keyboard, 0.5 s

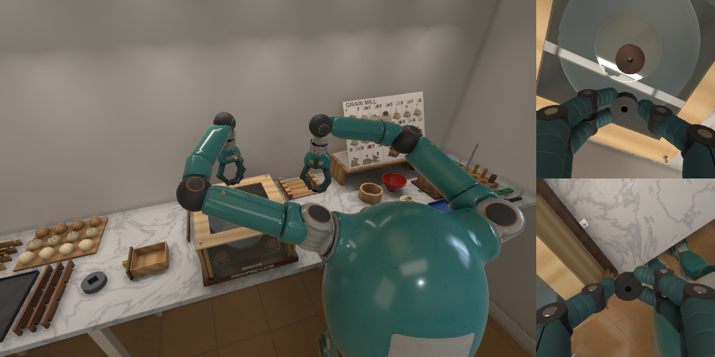R 151 542 744, -1 100 -1, 96 0 -28, 17, tips 0 -17 145, 12 16 146, -12 19 147. L -158 544 804, 0 100 -1, -79 -1 -61, 19, tips 0 19 145, 12 -16 146, -12 -17 146. Base. Camera 1687, -2 56 83, 100 4 0

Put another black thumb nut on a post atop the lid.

R> x15 L> a13 f2 s1 q10 x15
